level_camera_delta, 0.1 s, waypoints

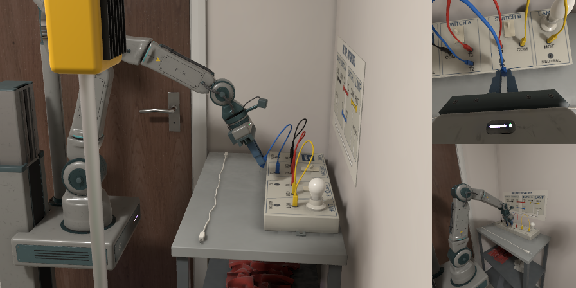R 127 500 1503, 49 87 -6, -12 0 -99, 11. Base. Camera 1482, 0 29 96, 100 0 0

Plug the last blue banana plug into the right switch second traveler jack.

R534517501497499474489 B500500499
